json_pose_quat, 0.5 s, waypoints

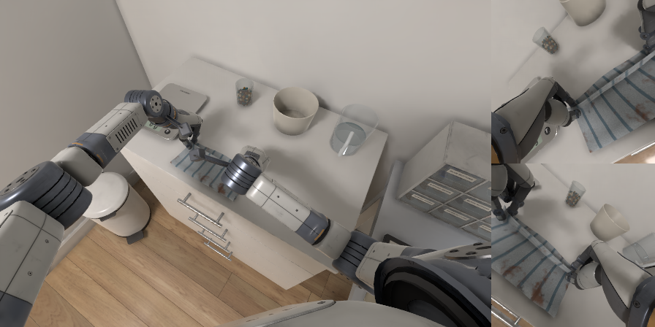R 425 -90 20, 6 8 -99, 83 -56 1, 0, tips 15 37 125, 16 52 126, 6 43 70, -9 41 62, -21 40 56. L 562 38 22, -9 12 -99, -63 76 15, 0, tips 15 -37 124, 16 -52 126, 6 -43 70, -10 -41 62, -22 -40 56. Camera 107 -17 591, 52 -13 -85, -24 -97 0
{"right": {"position": [0.425, -0.090, 0.020], "rotation": [0.021, -0.882, -0.468, -0.047], "gripper": 0.000, "thumb": [0.015, 0.037, 0.125], "index": [0.016, 0.052, 0.126], "middle": [0.006, 0.043, 0.070], "ring": [-0.009, 0.041, 0.062], "little": [-0.021, 0.040, 0.056]}, "left": {"position": [0.562, 0.038, 0.022], "rotation": [0.024, 0.336, -0.939, -0.072], "gripper": 0.000, "thumb": [0.015, -0.037, 0.124], "index": [0.016, -0.052, 0.126], "middle": [0.006, -0.043, 0.070], "ring": [-0.010, -0.041, 0.062], "little": [-0.022, -0.040, 0.056]}}

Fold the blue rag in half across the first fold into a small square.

{"right": {"position": [0.439, -0.105, 0.031], "rotation": [0.021, -0.882, -0.469, -0.048], "gripper": 0.012, "thumb": [0.015, 0.028, 0.124], "index": [0.015, 0.065, 0.125], "middle": [0.006, 0.043, 0.074], "ring": [-0.010, 0.040, 0.065], "little": [-0.021, 0.040, 0.058]}, "left": {"position": [0.576, 0.023, 0.032], "gripper": 0.011, "thumb": [0.015, -0.028, 0.125], "index": [0.015, -0.065, 0.126], "middle": [0.006, -0.043, 0.074], "ring": [-0.010, -0.041, 0.065], "little": [-0.021, -0.039, 0.060]}}
